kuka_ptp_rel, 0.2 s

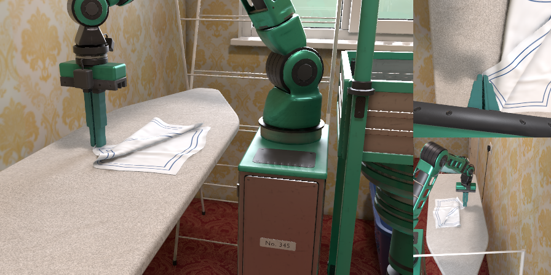R joints -30 25 25 108 16 48 -45, 633 343 860, 0 0 -100, -100 7 0, 2. Camera 172 1146 1171, 25 -91 -32, -96 -26 0

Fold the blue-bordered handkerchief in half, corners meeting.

PTP_REL {A1 0.62, A2 -3.71, A3 2.37, A4 2.35, A5 -0.81, A6 1.67, A7 6.95}
GRIP(5.1)
